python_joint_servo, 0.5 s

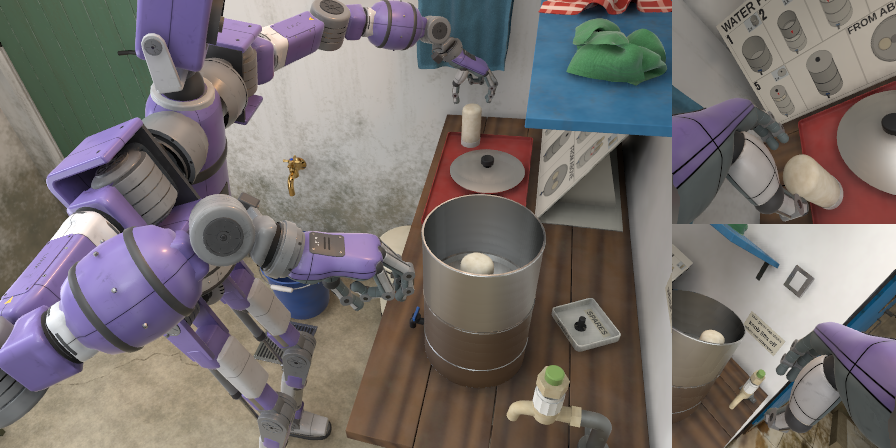R joints 126 94 -90 134 -102 56 -149, 414 -282 391, 30 9 -95, 91 26 31, 42, tips 15 18 124, 23 75 126, 6 75 125, -10 40 66. L joints 93 73 -101 46 120 -37 -28, 481 646 147, 0 0 -100, -98 -20 0, 69, tips 15 -5 124, 24 -89 125, 6 -89 125, -10 -41 66. Torso joints 505. Base. Camera 538 -721 921, -26 70 -66, 96 25 -12
right.servo_j([2.192, 1.636, -1.569, 2.339, -1.782, 0.975, -2.605])
right.gripper.move(0.042)
right.move_thumb(0.015, 0.018, 0.124)
right.move_index(0.023, 0.075, 0.126)
right.move_middle(0.006, 0.075, 0.125)
right.move_ring(-0.010, 0.040, 0.066)
left.servo_j([1.627, 1.272, -1.757, 0.803, 2.098, -0.650, -0.485])
left.gripper.move(0.069)
left.move_thumb(0.015, -0.005, 0.124)
left.move_index(0.024, -0.089, 0.125)
left.move_middle(0.006, -0.089, 0.125)
left.move_ring(-0.010, -0.041, 0.066)
torso.move(0.505)
base.move(0.000, 0.000, 0.000)

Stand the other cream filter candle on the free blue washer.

left.servo_j([1.504, 1.216, -1.704, 0.717, 2.202, -0.608, -0.582])
